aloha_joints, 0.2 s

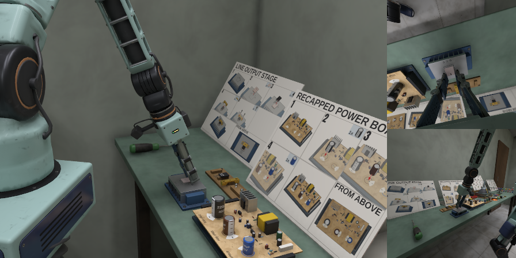R joints -4 43 -23 122 -20 1 66, 469 -198 67, 21 -32 -92, 84 54 0, 23. Torso joints 384. Base. Camera -444 -375 522, 93 17 -34, 19 -98 1
[-0.075, 0.757, -0.403, 2.132, -0.345, 0.020, 1.155, 0.16, 0.384, 0.000, 0.000, 0.000]

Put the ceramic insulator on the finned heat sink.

[-0.076, 0.764, -0.404, 2.131, -0.342, 0.014, 1.156, 0.00, 0.384, 0.000, 0.000, 0.000]
